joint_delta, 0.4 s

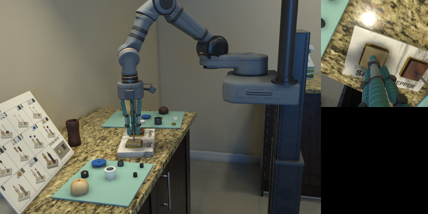R joints -3 -37 43 108 -8 33 -48, 497 242 87, 0 1 -100, 98 -20 0, 23. Torso joints 918. Base. Camera 35 1336 512, 29 -92 -27, -96 -29 -4

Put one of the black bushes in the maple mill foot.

R488516383480454659455503 B500500500
